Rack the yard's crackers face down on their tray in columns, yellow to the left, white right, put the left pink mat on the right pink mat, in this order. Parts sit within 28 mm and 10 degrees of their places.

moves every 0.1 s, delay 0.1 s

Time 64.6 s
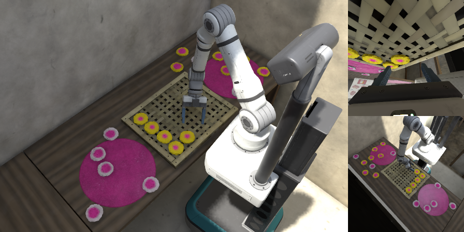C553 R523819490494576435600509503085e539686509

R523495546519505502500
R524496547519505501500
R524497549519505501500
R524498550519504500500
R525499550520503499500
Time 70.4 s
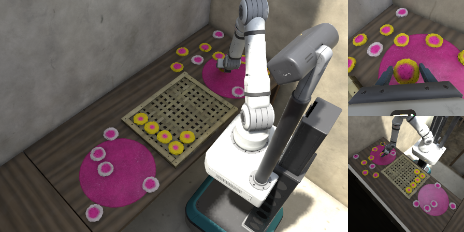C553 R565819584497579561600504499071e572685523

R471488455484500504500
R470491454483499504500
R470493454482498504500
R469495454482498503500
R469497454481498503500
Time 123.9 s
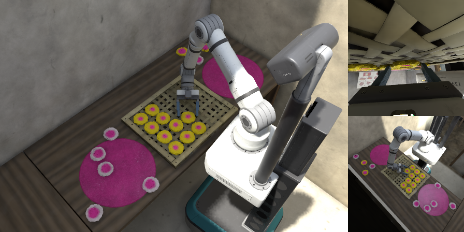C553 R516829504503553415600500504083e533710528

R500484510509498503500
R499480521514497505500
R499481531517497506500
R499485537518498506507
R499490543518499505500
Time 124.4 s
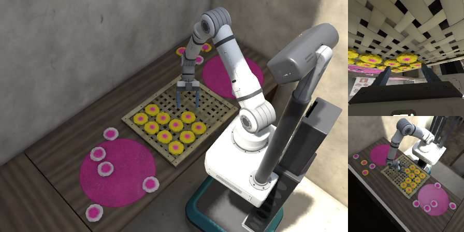C553 R515821514502571429599506509083e538697521

R498492547519499505500
R497494549519499504500
R498495550519499504500
R498497552519499504500
R497497554519499503500
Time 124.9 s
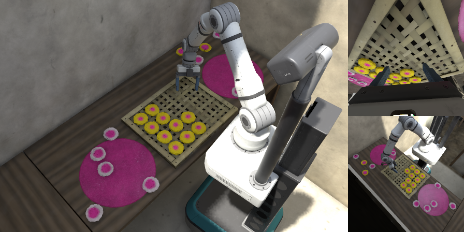C553 R514817540495590457598512514090e545689517

R497498554518498503500
R498499555518498503500
R498501555518498502500
R497501554517498502500
R497502554517498502500
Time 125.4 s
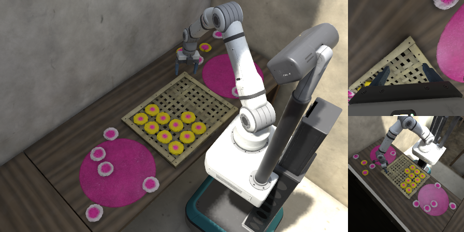C553 R512817569491599488597511521090e548689519

R498502555517498502500
R498503554517497502500
R497504554516497501500
R497506554516497501500
R497506554516497502500
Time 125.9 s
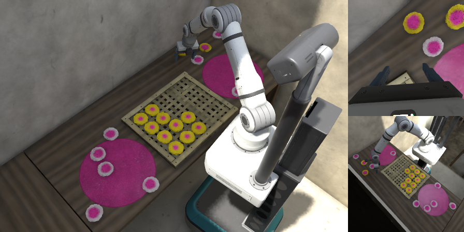C553 R510818598487598517596507528090e548696526

R498508554516497502500
R498510553515497501500
R498513548514497501500
R498513541512498501500
R499509528509498501500
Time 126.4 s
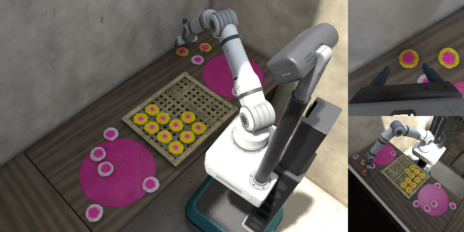C553 R509823626483590541594502535090e548708535

R499506515505499500500
R500503506
R500501502501500500500
hold
hold
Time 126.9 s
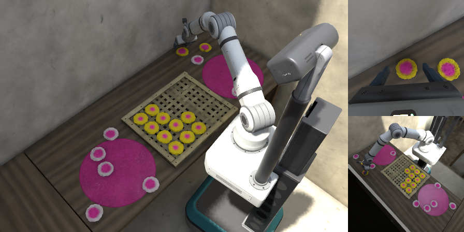C553 R508825632482587547593500536090e547714538

hold
R500504501504500502500
R499508502508499505500
R499513502512499507500
R500515502515500506497
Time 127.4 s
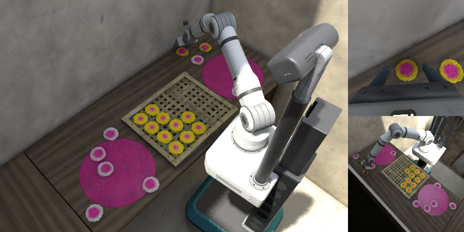C553 R508827633478582553593501537090e547714539

R500516501515501505500
R499515500512501503500
R500512500507500501497
R500508500
R501504500
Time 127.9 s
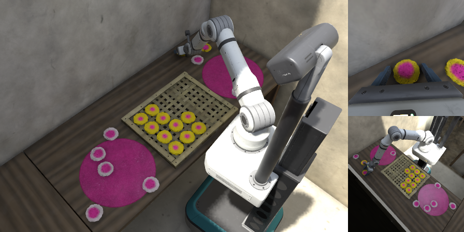C553 R508835633473568568593499537084e546720541

hold
hold
R500499500500500500497
hold
R500500500500500500497
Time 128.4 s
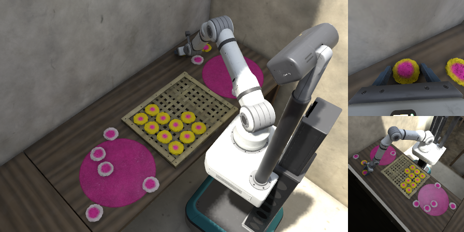C553 R508836633473568568593500537081e546720541

hold
R500500500500500500497
hold
R500498499
R500495499499501501500
R500489498498501501500
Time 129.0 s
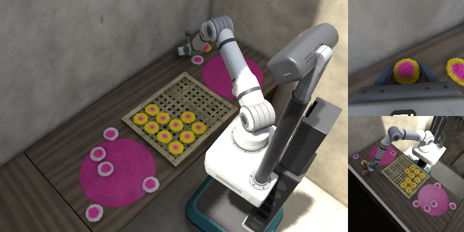C553 R508836633473568568593500537077e546720541

R500477493495502501500
R499466485492503501500
R498463470488503502500
R497468457484503501500
R496476450481503501500
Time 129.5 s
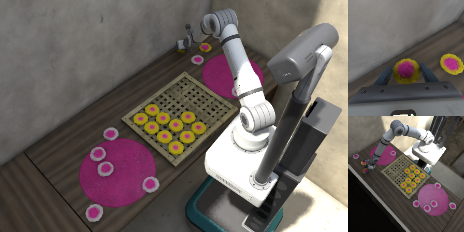C553 R508821624474577559595507532077e547707535

R495483446480503500500
R495489445480502500500
R495491445480502500500
R495494445479502499500
R495496446479502499500
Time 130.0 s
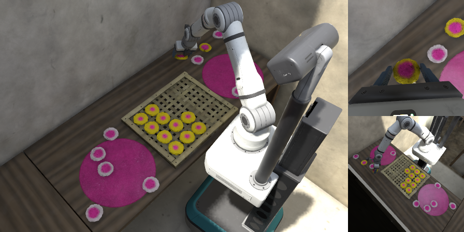C553 R505813595477593530596516523077e549691522

R495497447479501499500
R496498448479501499500
R496499449480501498500
R496500450480501498500
R495501451479500497500
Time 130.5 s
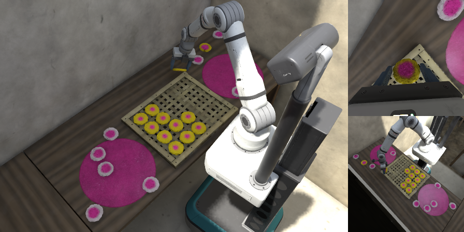C553 R504812568481598495597520514077e548686516

R496502452479500497500
R496503454480500497500
R496503454480500496500
R496504456480500495500
R496504458480499496500
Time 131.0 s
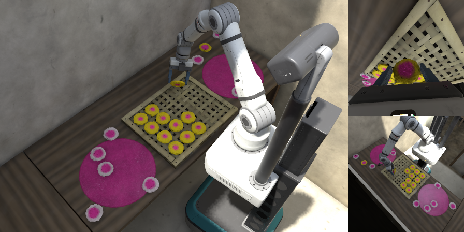C553 R502813545486592464598517507077e544688515

R497505459480499495500
R497506461480499495500
R497508462480499494500
R497509465481499494500
R497511468481499494500
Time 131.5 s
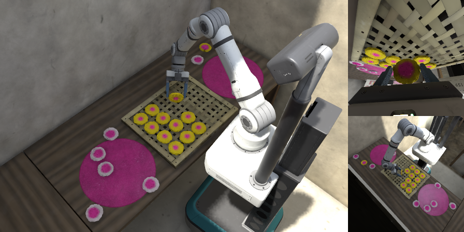C553 R500816522496572431600508503077e536696519

R497512472482499494500
R498511481487499495500
R499508489492500497500
R500504494495500499500
hold
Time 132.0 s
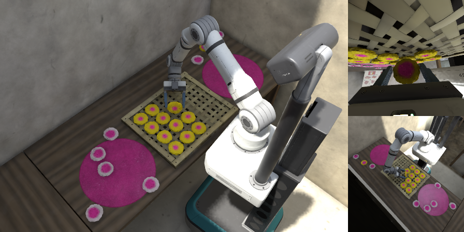C553 R499821511503554416600500503077e528708523

hold
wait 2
R500500500
R500503500
R501509501
R501512503
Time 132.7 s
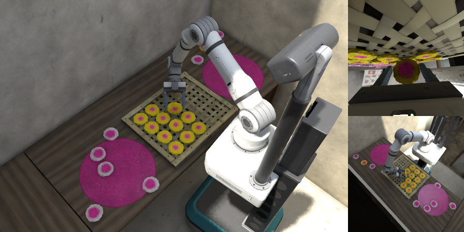C553 R499823511503553415600500504077e527710524

R501510507
R500507510
R500506512
R500507509
R500508506
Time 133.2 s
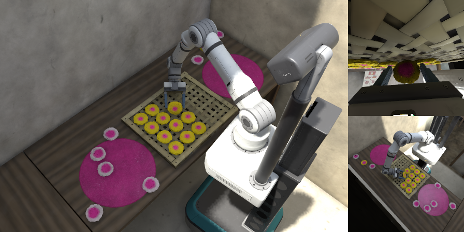C553 R500828515503553415600500504077e527715527

R500506503501500500509
hold
hold
hold
hold
